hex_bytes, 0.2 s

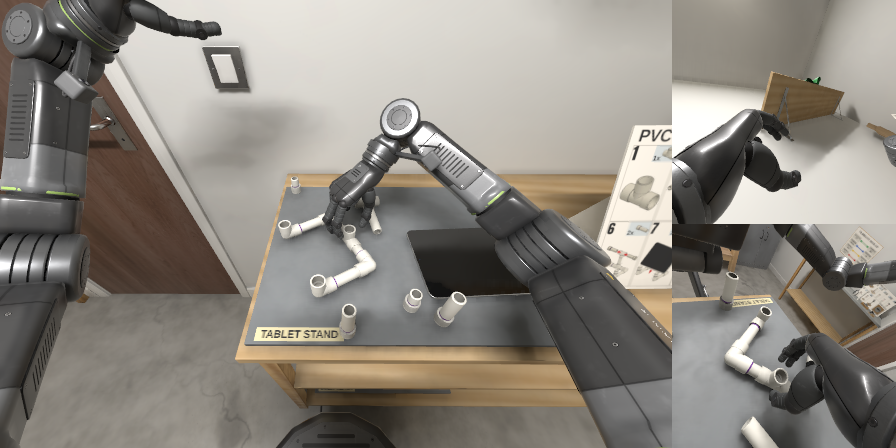R 32 349 339, -2 100 -9, -87 -7 -49, 46, tips 15 16 124, 24 77 125, 6 77 125, -10 41 65, -21 40 59. L -176 -4 439, 87 18 47, -34 89 29, 58, tips 15 -10 124, 23 -83 126, 6 -83 125, -10 -40 66, -21 -39 60. Base. Head 0 35. Camera 410, 0 71 71, 100 0 0

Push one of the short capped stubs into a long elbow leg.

83D8027308087F77F38498008008008008008008008008008007F28068067F880D800800800800800800640800800800800800800800800800800800800800800800800800800800800
